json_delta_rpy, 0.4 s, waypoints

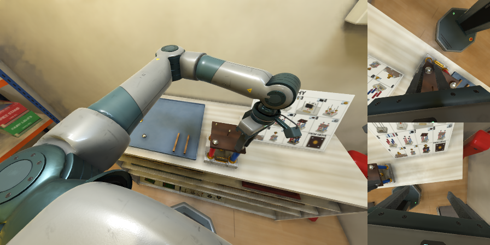R 527 -373 355, 0 0 -100, 0 -100 0, 128. L 460 -54 171, 0 0 -100, -84 54 0, 34. Head 28 49. Camera 125 34 606, 58 31 -75, 47 -88 0

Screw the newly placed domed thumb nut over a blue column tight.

{"right": {"position": {"x": 0.1, "y": 0.2, "z": 0.0}, "rotation": {"roll": -0.1, "pitch": 0.0, "yaw": 0.0}}, "left": {"position": {"x": -0.5, "y": 0.4, "z": 0.2}, "rotation": {"roll": 0.1, "pitch": 0.1, "yaw": -13.5}, "grip": 0.03}}
